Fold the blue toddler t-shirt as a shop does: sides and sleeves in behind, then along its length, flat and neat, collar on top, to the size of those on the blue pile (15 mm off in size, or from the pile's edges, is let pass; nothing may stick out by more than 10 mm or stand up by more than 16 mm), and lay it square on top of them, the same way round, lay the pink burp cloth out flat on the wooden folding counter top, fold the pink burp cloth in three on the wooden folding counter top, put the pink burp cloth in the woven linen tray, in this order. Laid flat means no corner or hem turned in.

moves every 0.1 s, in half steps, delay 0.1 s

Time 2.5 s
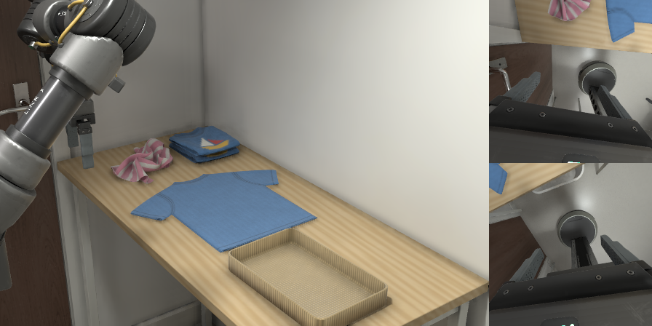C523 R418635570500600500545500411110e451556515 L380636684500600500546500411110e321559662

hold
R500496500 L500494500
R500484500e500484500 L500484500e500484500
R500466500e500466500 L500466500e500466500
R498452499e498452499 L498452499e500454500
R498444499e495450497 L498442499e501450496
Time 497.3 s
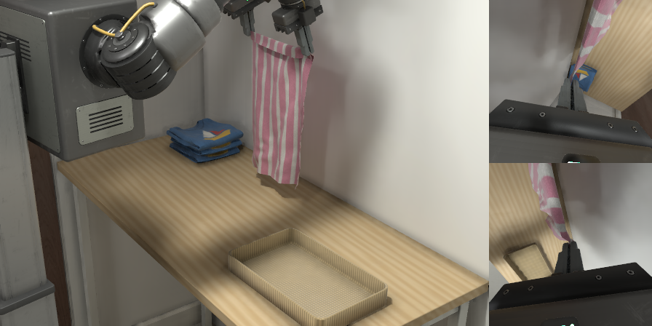C523 R538606659529594520576465555002e520525585 L502606709513591539424535445003e433529677

R528512520505500493500 L528512520505500493500
R528512520505500493500 L527514521505500493500
R526512518503500495500 L526512518505500493500
R524512517505500493500 L523510516505500493500
R521508515505500493500 L522508513505500493500e509524504
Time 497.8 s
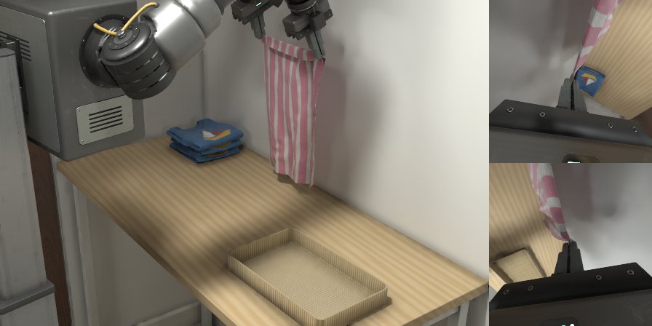C523 R545609665533591523574459553002e520530589 L510609715518589543426541447003e437536678

R518506513505500493500 L520508514505500493500e510526507
R516506512505500493500 L516508512503500495500
R515506510503500495500 L512506511503500495500
R508504506502500497500 L508504506
hold
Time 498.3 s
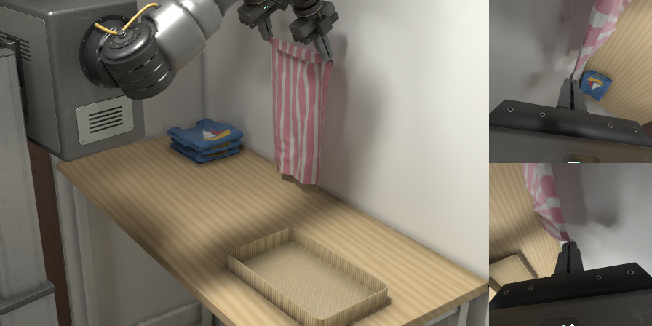C523 R550612668538589527572454552002e521533590 L514611718522586546428546448003e439541678

hold
hold
L498498499501500498500
R500498500
R497502498 L497502498500500500500
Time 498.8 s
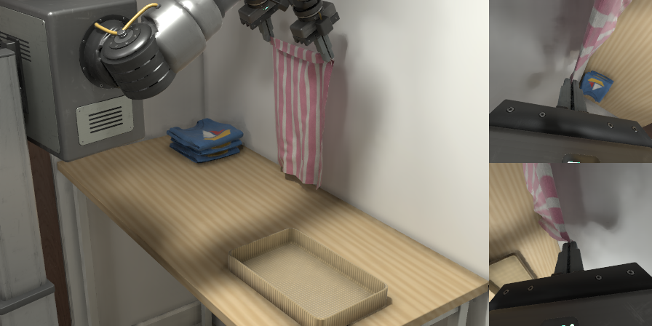C523 R551612668538588527572453552002e521533590 L515611718523586546428547448003e439541679

R490508493500500503500 L490510493498500503500
R482518487499500504500 L482518487497500505500
R476524483497500505500e502500497 L476524483497500505500
R472528480497500505500e502500497 L471528479497500505500
R466530479497500505500 L466532479497500505500
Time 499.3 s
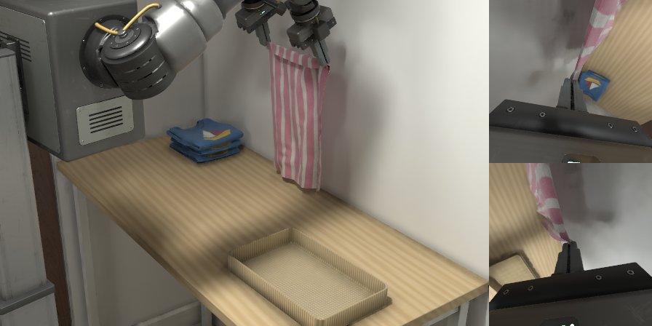C523 R548615666536589526573455552002e522533589 L512615716521587545427544448003e438541681

R464536475497500505500 L465534477497500505500
R465538473497500505500 L464536475497500505500
R465538473497500505500 L465538473497500505500
R462540473497500505500 L462540473497500505500
R464540475495500507500 L462540473497500505500
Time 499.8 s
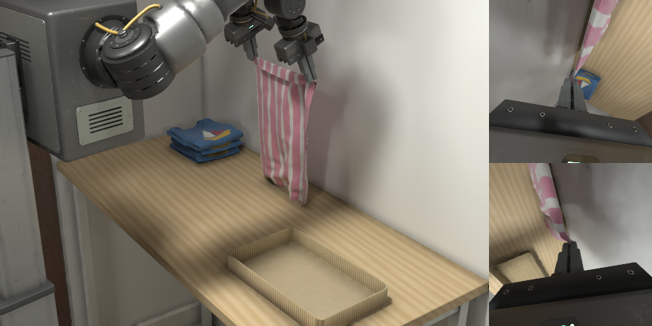C523 R539624660532592524574460553002e524535588 L503624710517589542426540447003e434541686

R464540475495500507500 L461540475495500507500
R462542473495500507500 L464542475495500507500
R462544473497500505500e504514505 L464544475495500507500
R462544473495500507500 L462546473495500507500
R461546472495500507500 L461546472495500507500e497514510
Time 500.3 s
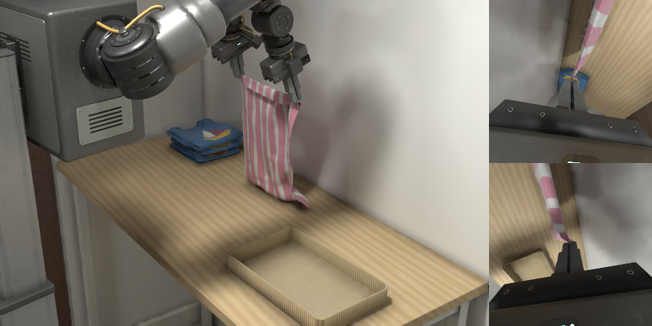C523 R530635653528594520576465554002e526539588 L494634703513591539424535445003e432545690

R459548471495500507500 L459548471495500507500e499514509
R459550471497500505500 L459550471495500507500
R459552471495500507500 L458552470495500507500
R459550471495498507500 L459550471497500505500
R459552471495498507500 L456552472495500507500
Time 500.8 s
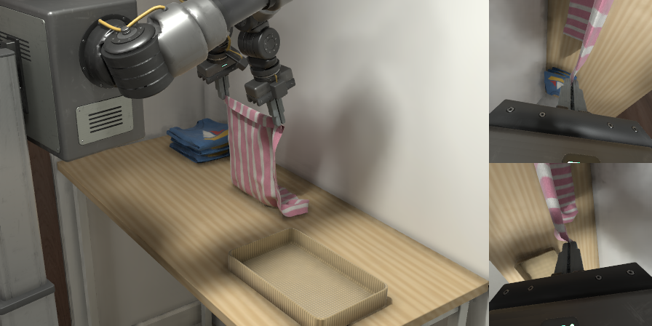C523 R520647646523596517578471556002e528546590 L484647696508593536422528444003e432550693

R458552470495500507500 L458550473495500507500
R458552470495500507500 L458550470495500507500
R458550470495500507500e496530517 L459550471495500507500
R459548471497500505500 L459550471495500507500
R458550470494500505500 L459550471495500507500
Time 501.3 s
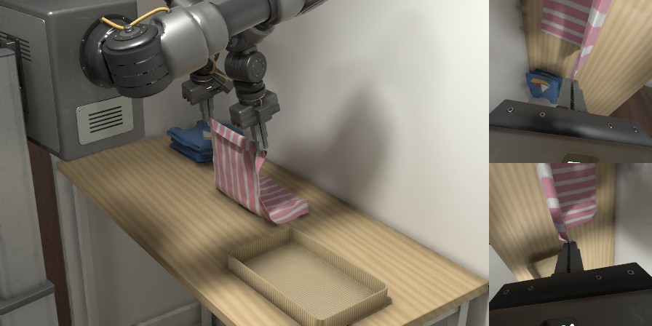C523 R509660638518598513579478557002e529555594 L473660688503595532421522443003e432558695

R459550471495500507500 L458550470495500507500e508532499
R459550471495500507500 L458550470495500507500
R459550468495500507500 L458550470497500505500
R459550468495500507500 L456550469495500507500
R458550470495500507500 L458550470495500507500
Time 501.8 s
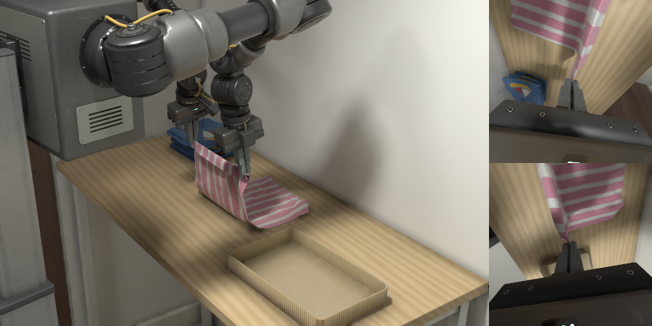C523 R499673631513599509580484558002e527565598 L462673681498596529420516443003e433567696

R458550470497500505500 L458550470495500507500
R458550470495500507500 L458550470495500507500
R458550470495500507500e501570498 L458550470495500507500
R459548471495500507500e496568499 L459548471497500505500
R460548469495500507500 L459546471497500505500
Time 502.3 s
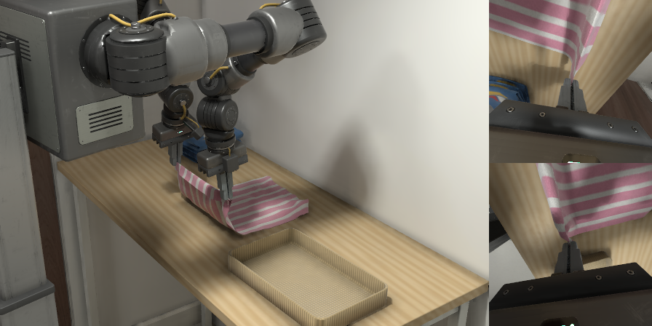C523 R488686623508600505581491558002e526579600 L452686673493597525419509442003e434579695

R461544472497500505500 L461544472495500507500e504538491
R459546471497500505500 L459546471
R459546471497500505500 L459546471497500505500
R458546470497500505500e491570489 L458546470e492556497
R461542472498500503500e490568486 L461542472497500505500e484562501
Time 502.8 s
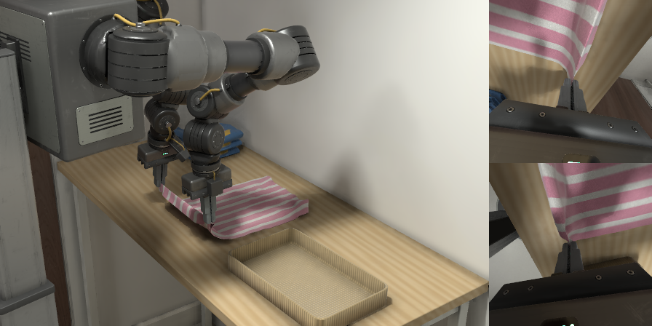C523 R478698616503600502581496558002e523593601 L441698666489597522419504442003e435590693

R466536476498500503500 L466536476497500505500e483554500
R471530479498500503500 L472530480
R476524483 L477524484
R480520486 L480520486
R485516490 L484516488
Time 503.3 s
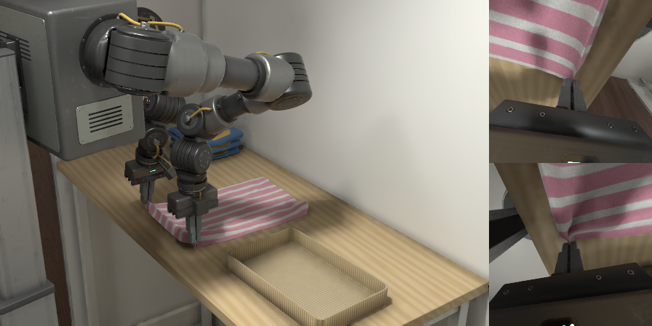C523 R469707610500600500581500558002e520606599 L433707660486597520419500442003e432602692

R487514491 L487514491
R489510492 L489510492
R492506494 L492508494
R495504497
hold
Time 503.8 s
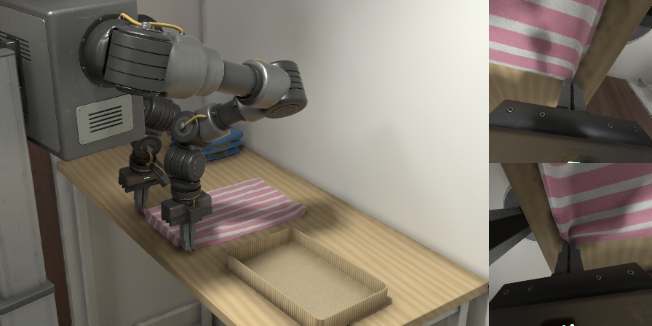C523 R466711608500600500581500558002e518609599 L430710658486597520419500442003e431606691

hold
hold
R501502498 L497502500
R501504498e505514489
R500508497e504522483 L497504500
Re504520483 L500504500
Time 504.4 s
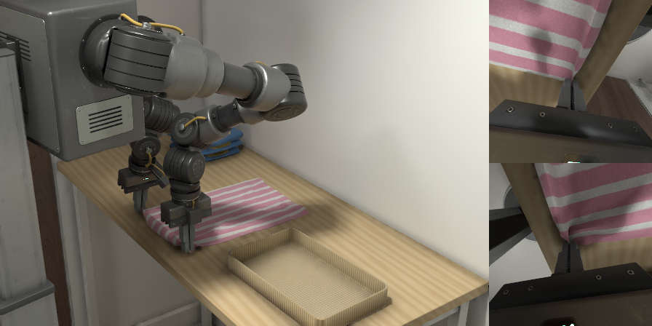C523 R466711607500600500581500558002e519611599 L430711658486597520419500442003e431606691

R501504498
hold
hold
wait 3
R500502500 L499502502
hold
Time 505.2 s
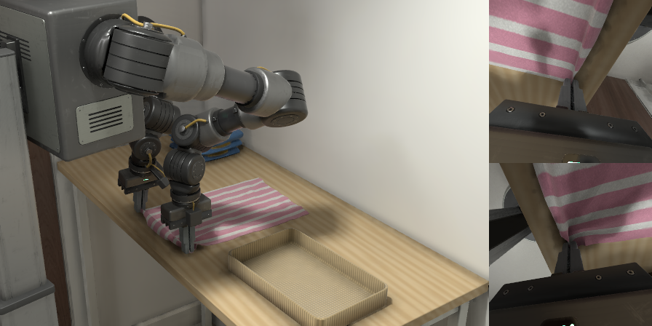C523 R466712607500600500581500558002e519613596 L430711657486597520419500442003e431607691

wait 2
R498502499500500500510 L498502499500500500505
R497500498500500500505 L497500498
R495500497500500500509 L495500497500500500508
R495500497 L495500497
R495502497500500500507 L495502497500500500506
